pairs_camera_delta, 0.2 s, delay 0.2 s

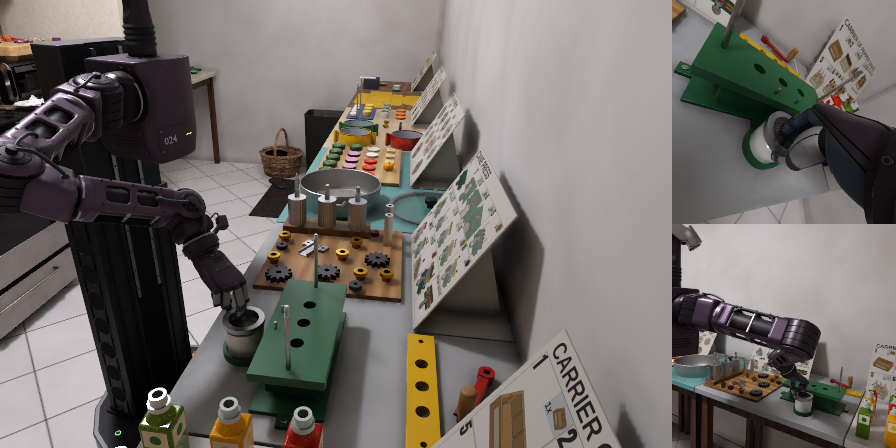R -189 157 855, 0 92 38, 78 24 -58, 5, tips 13 31 105, 20 49 105, 6 48 106, -9 36 47, -18 35 42. Base. Camera 1408, 2 -90 -43

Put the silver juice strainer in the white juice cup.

position x=+1 y=+5 z=+2 rotation rx=+0.1 ry=-0.2 rz=+0.4 grip=-5 thumb thumb_x=+2 thumb_y=+26 thumb_z=-12 index index_x=-2 index_y=-13 index_z=-5 middle middle_x=-2 middle_y=-14 middle_z=-8 ring ring_x=+0 ring_y=+0 ring_z=+0 little little_x=+0 little_y=+0 little_z=+1 | base forward=+0 left=+0 turn_left=+0.0
